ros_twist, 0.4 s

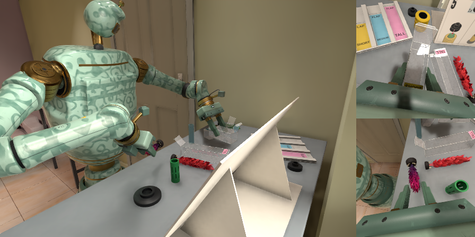R 383 -117 880, -4 66 -75, 100 5 -1, 30. L 562 154 877, 55 -24 -80, -41 -91 -1, 44. Base. Camera 747 -593 1178, -43 85 -30, 90 44 -4

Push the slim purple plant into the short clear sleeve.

right_twist: {linear: {x: 0.186, y: -0.009, z: 0.094}, angular: {x: -0.03, y: -0.01, z: 0.43}}
right_gripper: {position: 0.028}
left_twist: {linear: {x: -0.097, y: -0.070, z: 0.097}, angular: {x: -0.02, y: -0.01, z: -0.58}}
left_gripper: {position: 0.041}
cmd_vel: {linear: {x: 0.000, y: 0.000}, angular: {z: 0.000}}
